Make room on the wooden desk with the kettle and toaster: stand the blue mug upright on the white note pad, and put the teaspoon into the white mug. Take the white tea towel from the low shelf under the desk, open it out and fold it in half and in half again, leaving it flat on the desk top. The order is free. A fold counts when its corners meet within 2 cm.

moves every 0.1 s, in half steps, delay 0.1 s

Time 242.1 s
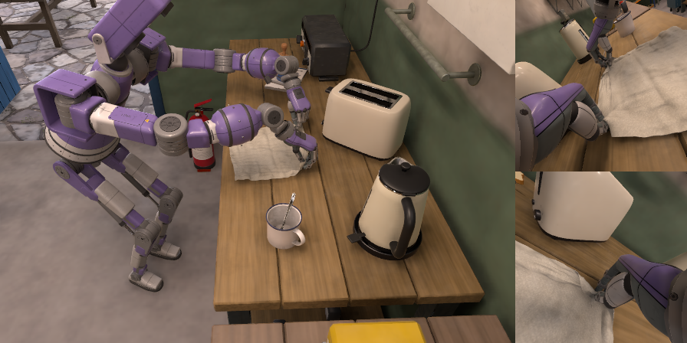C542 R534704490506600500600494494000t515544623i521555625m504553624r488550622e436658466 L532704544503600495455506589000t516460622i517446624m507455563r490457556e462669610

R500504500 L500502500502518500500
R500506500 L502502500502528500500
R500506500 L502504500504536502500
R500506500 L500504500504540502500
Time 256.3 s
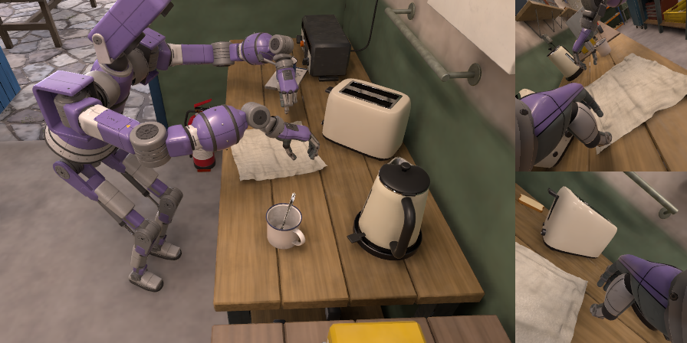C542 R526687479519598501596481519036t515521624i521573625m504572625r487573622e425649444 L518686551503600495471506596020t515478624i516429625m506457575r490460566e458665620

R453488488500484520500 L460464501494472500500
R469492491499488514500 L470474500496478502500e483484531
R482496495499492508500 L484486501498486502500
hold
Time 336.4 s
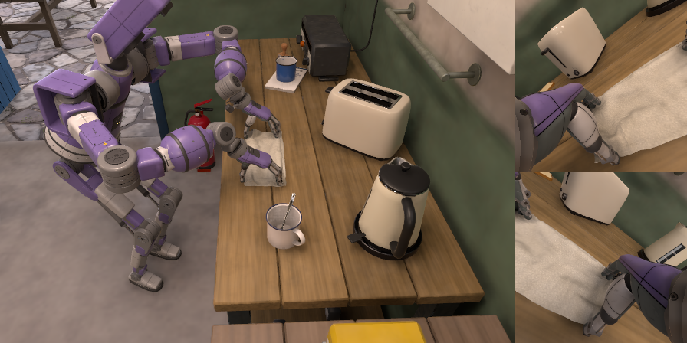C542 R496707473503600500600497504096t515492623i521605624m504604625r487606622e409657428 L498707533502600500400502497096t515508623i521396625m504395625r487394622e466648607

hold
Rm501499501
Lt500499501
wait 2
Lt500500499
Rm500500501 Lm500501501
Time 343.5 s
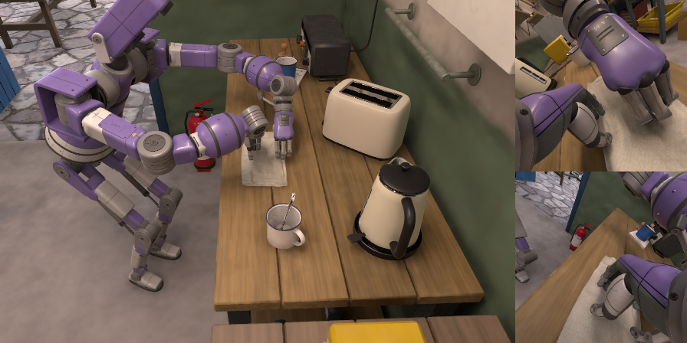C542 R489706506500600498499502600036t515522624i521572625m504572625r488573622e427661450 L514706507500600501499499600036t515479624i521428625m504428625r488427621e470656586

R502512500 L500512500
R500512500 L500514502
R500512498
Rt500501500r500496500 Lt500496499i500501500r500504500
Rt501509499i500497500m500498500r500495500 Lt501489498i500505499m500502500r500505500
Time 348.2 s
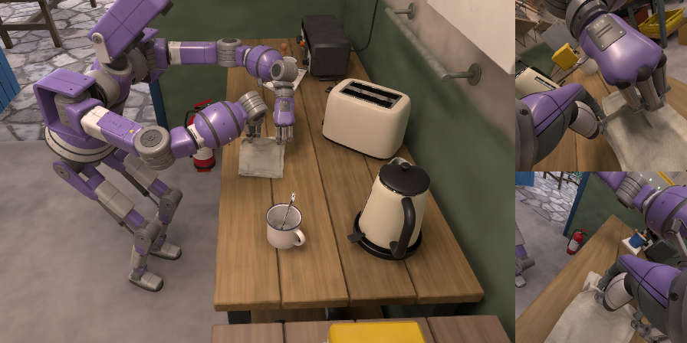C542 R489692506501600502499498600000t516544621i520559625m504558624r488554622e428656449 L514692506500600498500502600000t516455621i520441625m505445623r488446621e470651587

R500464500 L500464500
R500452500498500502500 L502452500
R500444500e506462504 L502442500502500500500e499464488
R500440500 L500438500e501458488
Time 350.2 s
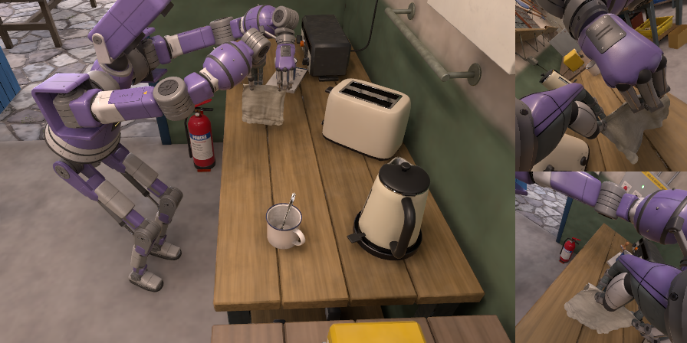C542 R491664548499600500500500600000t516544621i520559625m504558624r488554622e438636482 L516664549500600500501500600000t517455621i520441625m505445623r488446621e463640612

R501500536e492458523 L501502536e492496521
R503498516e495476514 L500500520
R499500508
hold
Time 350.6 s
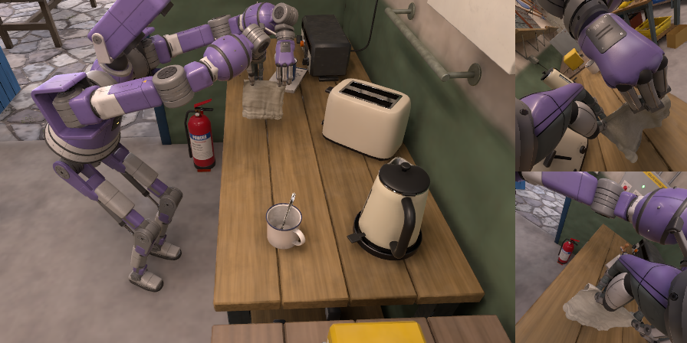C542 R491664553500600500500500600000t516544621i520559625m504558624r488554622e438631486 L517664554500600500501500600000t517455621i520441625m505445623r488446621e462640615

hold
L500500500
R500500500
hold
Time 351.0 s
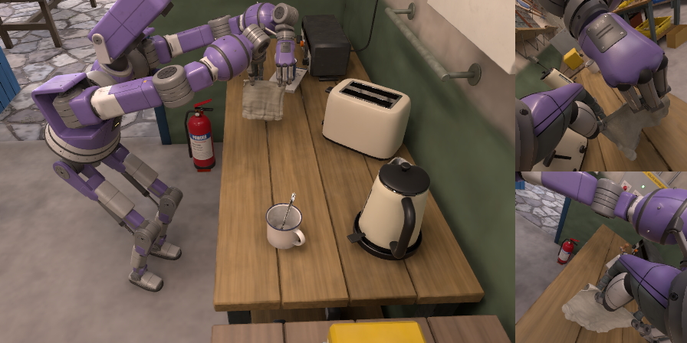C542 R491664553500600500501500600000t516544621i520559625m504558624r488554622e437631486 L517664554500600500501500600000t517455621i520441625m505445623r488446621e462640615

hold
hold
hold
hold
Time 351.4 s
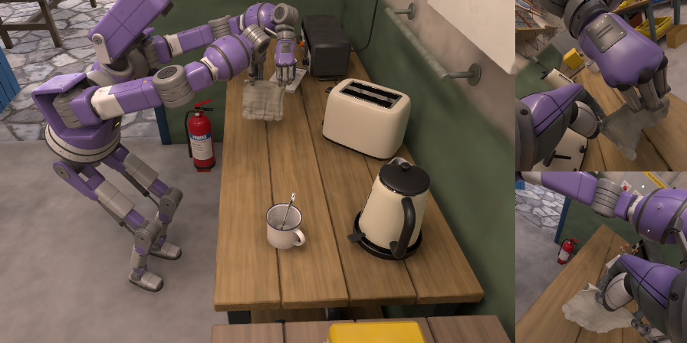C542 R491664553500600500501500600000t516544621i520559625m504558624r488554622e438631486 L517664554500600500501500600000t517455621i520441625m505445623r488446621e462640615

hold
hold
hold
hold
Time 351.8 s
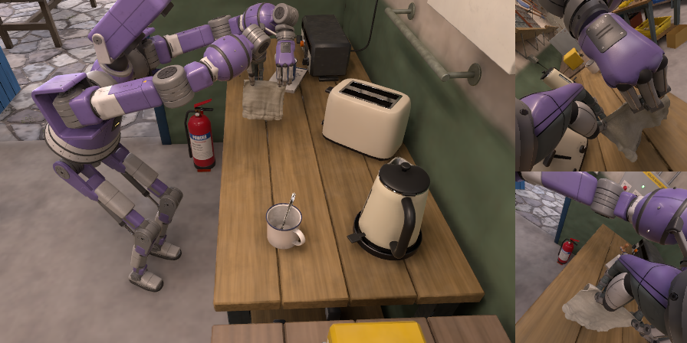C542 R491664553500600500501500600000t516544621i520559625m504558624r488554622e438631486 L517664554500600500501500600000t517455621i520441625m505445623r488446621e462640615

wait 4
R500504498502500500500 L500504498502500500500
R498510494504500500500 L500510494504500500500
R499518486506500500500 L501518486506500500500
R500524480508500501500 L500524480508500501500
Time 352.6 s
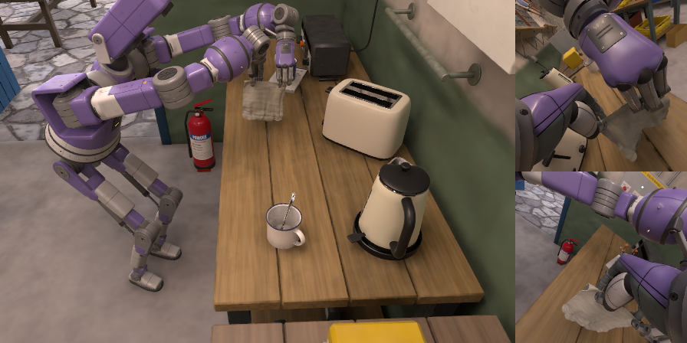C542 R491665553500600501501499600000t516544621i520559625m504558624r488554622e438632485 L517665554500600501501499600000t517455621i520441625m505445623r488446621e462640614

R500530476512500499500 L500530476510500499500
R498534472514500499500 L498532472512500499500
R499532468514500501500 L499530468514500499500
R497528464512500501500 L499528464514500499500
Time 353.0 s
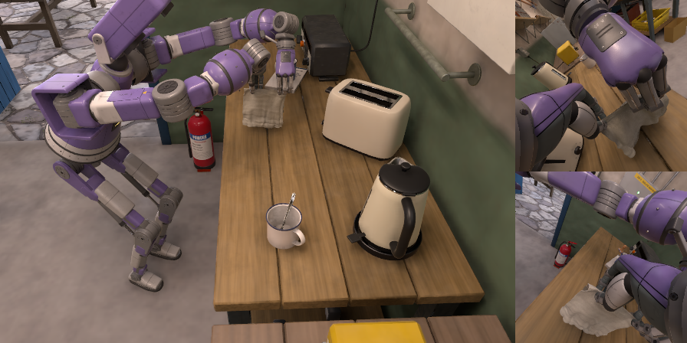C542 R491671547500599510501490599000t516544621i520559625m504558624r488554622e437640473 L516671548500600509501491600000t517455621i520441625m505445623r488446621e465641610

R497522462512500499500e488524449 L499522462512500499500
R497520460512500499500 L497520458512500499500
R498518456512500501500 L498518456512500499500
R498520456512500501500 L498520456512500501500
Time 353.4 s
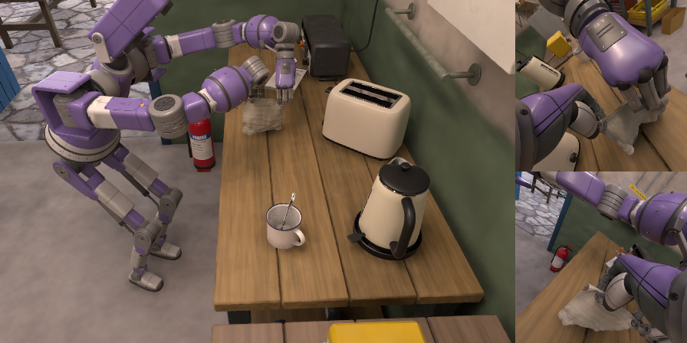C542 R491676540500598519501481598000t516544621i520559625m504558624r488554622e435645463 L516676540500598519501481598000t517455621i520441625m505445623r488446621e467640602

R497520458512500501500 L499520458510500501500
R497522460510500501500 L499522460510500499500
R499524460510500501500 L499524462510500499500
R499526462510500501500 L499526462510500499500
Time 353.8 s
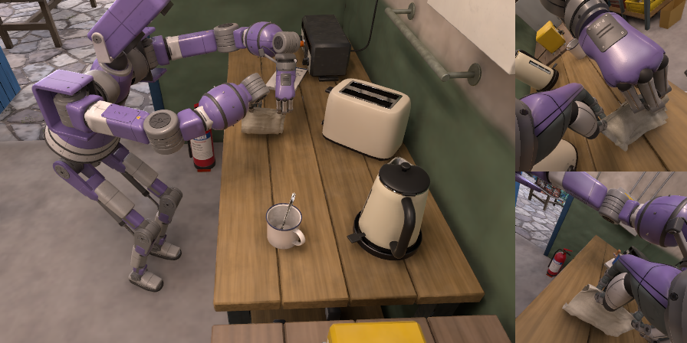C542 R490680531500596527501473596000t516544621i520559625m504558624r488554622e432652456 L516680532500596527500473596000t517455621i520441625m505445623r488446621e469641593

R497528462510500501500e482526468 L499528462510500501500
R497528462510500501500e482526470 L499526462510500501500e502498452
R497528462510500501500e484526475 L499526462510500499500
R499526464510500499500 L499524462510500499500
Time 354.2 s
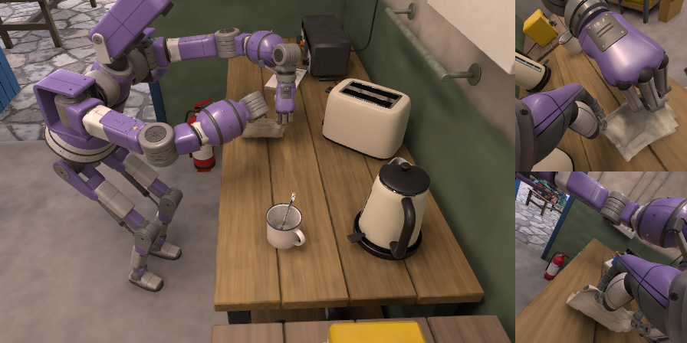C542 R490685524500594533501467594000t516544621i520559625m504558624r488554622e429656451 L515686525500594533501467594000t517455621i520441625m505445623r488446621e470641586

R497528462510500499500 L497530464510500499500
R499528462510500501500 L499528464510500499500
R499528462508500501500 L499528464508500499500
R497528464508500501500 L499526462508500501500i500512496
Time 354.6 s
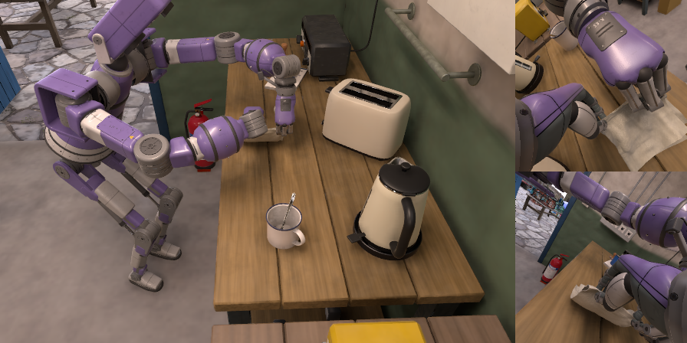C542 R489692516500591541501459591000t516544621i520559625m504558624r488555622e425663446 L515692517500591540500460591000t517455621i520441625m505445623r488446621e470643573

R497524466506500500500 L499526464506500500500
R499524468504500500500 L499524466
R498520470 L498520470t500488495r500501500
R498520470 L498520470
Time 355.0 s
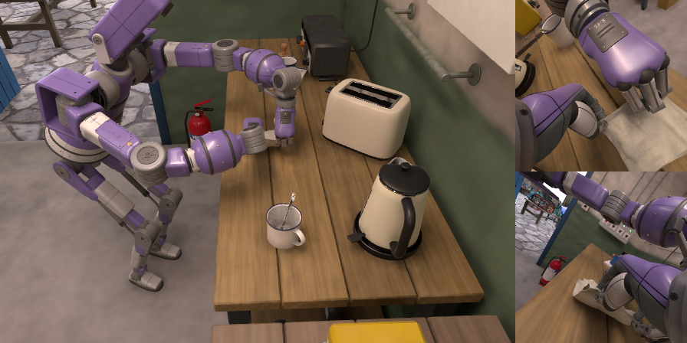C542 R489697509500590544501456590000t516544621i520559625m504558624r488555622e422667444 L514697509500590544501456590000t517455621i521442625m505445623r488446621e468645563

R498520470 L498518470
R498520470e493500491 L498520470
R498518472 L500518474m500503499
R498514476 L498516476
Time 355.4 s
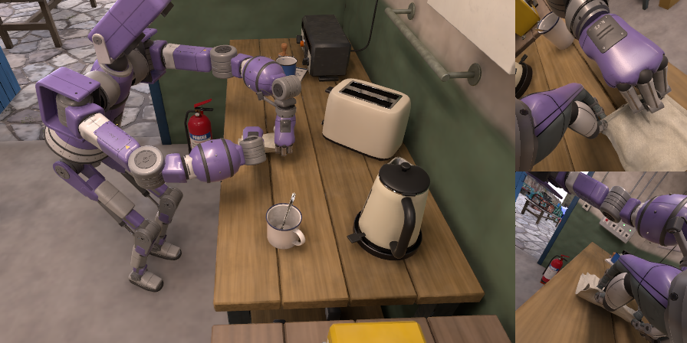C542 R489701503500590544501456590000t516544621i520559625m504558624r488554622e421668442 L514701503500590543501457590000t517455621i521442625m505445623r488447621e466647556

R499512484 L499510482
R501506490 L501506490i499512496
R500502494 L500504496
hold
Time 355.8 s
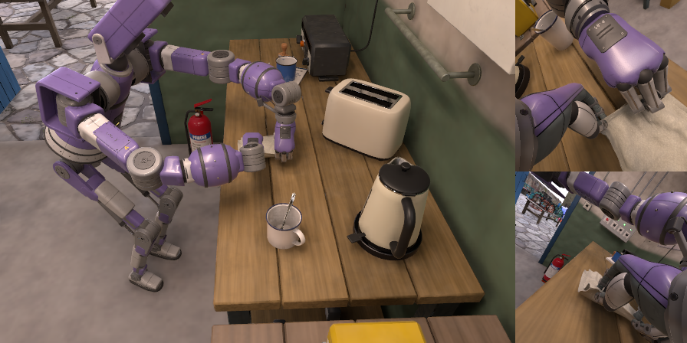C542 R488703500500590544501456590000t516544621i520559625m504558624r488555622e421669442 L514703500500590543501457590000t517455621i521442625m504445624r488447621e465648552

hold
L500500500502500500500i500512495
hold
hold
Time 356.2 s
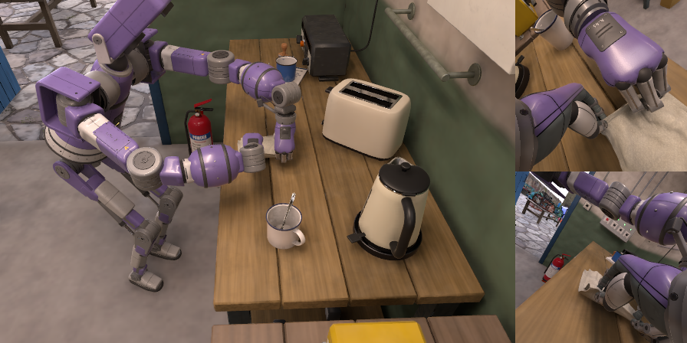C542 R488703499500590544501456590000t516544621i520559625m504558624r488555622e421669442 L514703500500590544501456590000t517455622i521442625m504445624r488447621e465648551

hold
R500502498494500500500 L498500494492500499500
R498502494486500499500t500506498i500492498m500497499r500502499 L495500490482500499500t499493497i499509497m499500500r500499500
R499502492480500498500t499494501i500500499m500503500r500507500 L497500492474500500500t498505501i499501499m500495501r500493500
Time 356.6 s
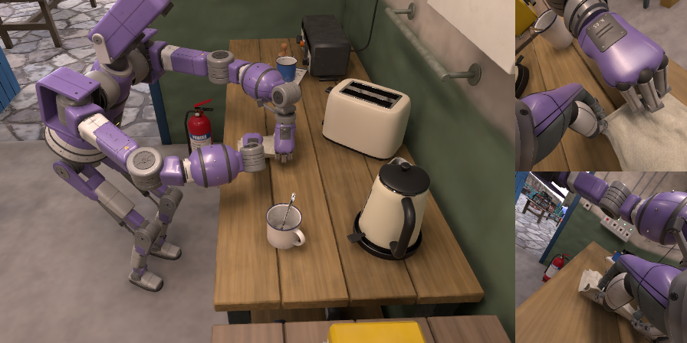C542 R488703499500591542501458591000t516544621i520559625m504558624r488554622e421667442 L514703499500591541500459591000t517455622i522442625m504446623r488447621e466649555

R501504492474500500500t499489503i501502500m500504501r500508500 L498500494468502499500t498511503i499498500m500494502e521510564
R501502490470500500500t499482503i501509500m500510501r500511500 L500502494466502501500t498518503i499492500m500489502r500489500
R501500490468500499500t499489502i500505501m500504501r500504500 L498502494466500501500t499511502i500495501m500496501r500496500
R501498486466500499500t500490500i500508500m500507500r500507500 L499502492466500501500t500510500i500493500m500493500r500493500
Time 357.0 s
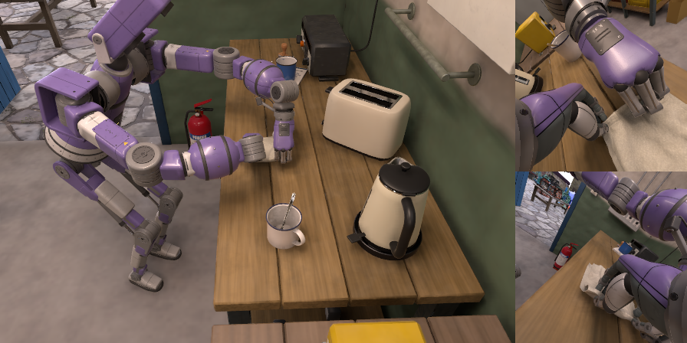C542 R488704496501597526501474597013t515534624i521561625m504562625r488562622e421663441 L513703497501597523501477597010t515465624i521440625m504439625r488440621e469651565

R501496486466500499500t500498500i500501500m500501500r500502500 L501498490466500499500t500501500i500499500m500499500r500498500
R499496484468500501500t500494500i500506500m500506500r500507500 L501498490466500501500t500506500i500494500m500494500r500493500
R499498484472500502500t500498500i500502500m500502500r500502500e509464507 L501496490466500501500t500502500i500498500m500498500r500497500
R501498482476500500500t500494500i500507500m500507500r500507500 L501494490468500499500t500507500i500493500m500493500r500493500
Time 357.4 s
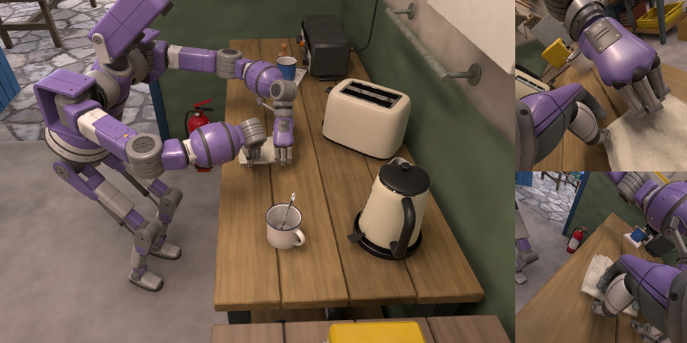C542 R488703492500600500501500600029t515525624i521569625m504569625r488570622e424655442 L513703494500600495501505600026t515474624i521433625m504433625r488432621e470659578

R501496482484500499500 L500488494470500500500t500506500i500494500m500494500r500494500
R499496484490500499500 L500478502472500500500i500494500m500494500
R499498484 L497470514474500500500t500503500e496512546
R499490486502500500500 L491464531476500500500
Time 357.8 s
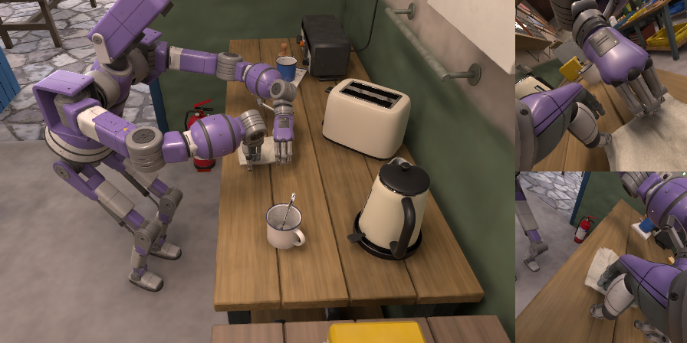C542 R489703488501599489501511599039t515520624i521574625m504574625r488575622e424652442 L513699492501597474501526597038t515480624i521426625m504426625r488426621e469663586

R501480484506500500500 L484462549478500502500
R501468484510500501500 L474466568478500502500
R501460482512500501500 L463476581480500500500
R499456482518500499500 L451488588484500501500
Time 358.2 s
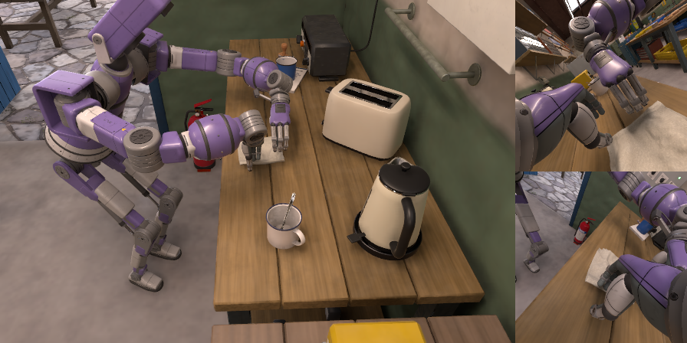C542 R489698485500600494501506600040t515520624i521574625m504575625r488575622e423651441 L509692503500591459501541591040t515480624i521426625m504425625r488425621e465667604

R500458478522500500500 L441496590488502501500e451510606
R500468478522500500500 L437506583e448498598
R502478480518500499500 L438512575
R501488488512500501500 L441516563
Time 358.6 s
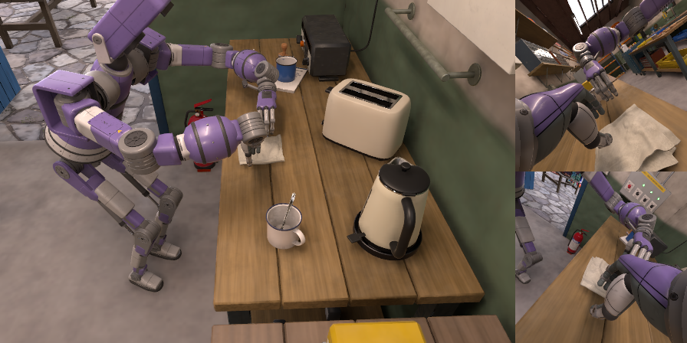C542 R489691482501600507501493600040t515520624i521574625m504575625r488575622e421651439 L499691519501588453501547588040t515480624i521426625m504425625r488425621e457668621

R498494494508500501500 L448516550
L461514533
R500500498 L474510518
L487508507
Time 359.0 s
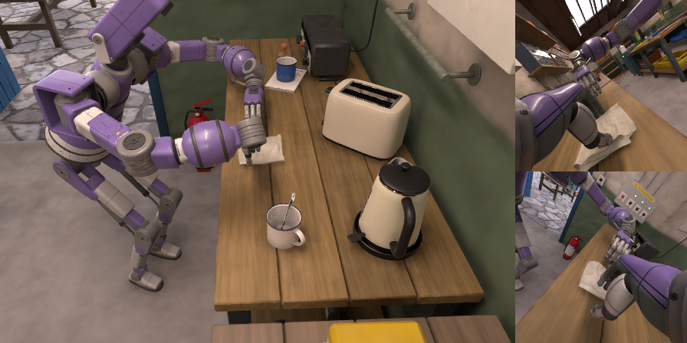C542 R489689480501599514501486599040t515520624i521574625m504575625r488575622e420652438 L488694530500588453501547588040t515480624i521426625m504425625r488425621e448667633

hold
hold
hold
L498504496504500500500
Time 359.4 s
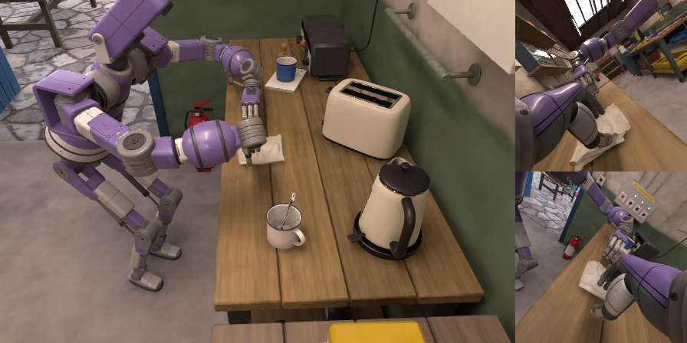C542 R489689480501599514501486599040t515520624i521574625m504575625r488575622e420652438 L487695531500588453501547588040t515480624i521426625m504425625r488425621e447667634

L497510490508500501500
L493516481512500501500
L492520477516498501500
L492524477516498501500
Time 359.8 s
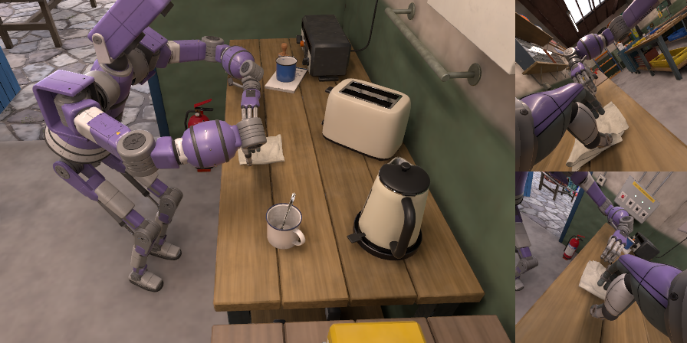C542 R489689480501599514501486599040t515520624i521574625m504575625r488575622e420652438 L486697528500591459501541591040t515480624i521426625m504425625r488425621e450666631

L494522479512500499500
L497516488506500500500
L498510494502500500500
L500506498
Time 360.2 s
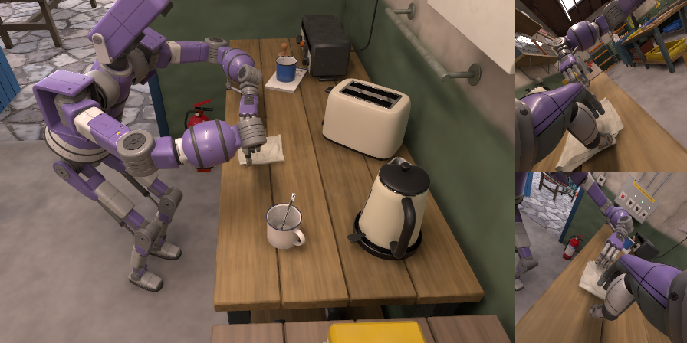C542 R489689480501599514501486599040t515520624i521574625m504575625r488575622e420652438 L484701525499594465500535594040t515480624i521426625m504425625r488425621e452667629

hold
hold
hold
L500502500
L500506498
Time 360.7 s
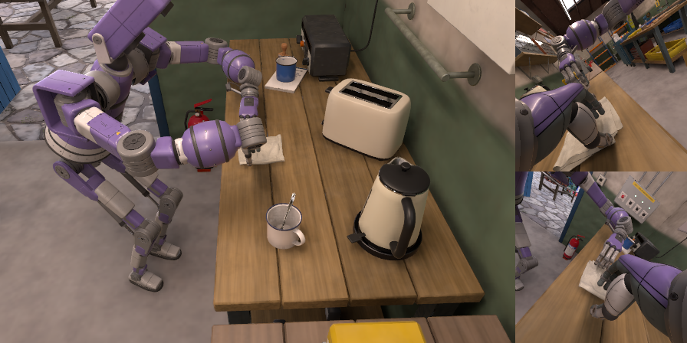C542 R489689480501599514501486599040t515520624i521574625m504575625r488575622e420652438 L484702525499594465501535594040t515480624i521426625m504425625r488425621e452667628

L500508498
L498508496
L498508498
L500508498
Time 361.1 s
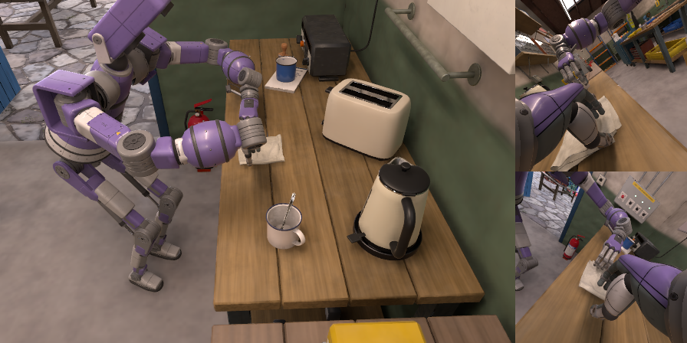C542 R489689480501599514501486599040t515520624i521574625m504575625r488575622e420652438 L484704524500594465501535594040t515480624i521426625m504425625r488425621e452668628

L500508500
L500500500
hold
Lt500502500
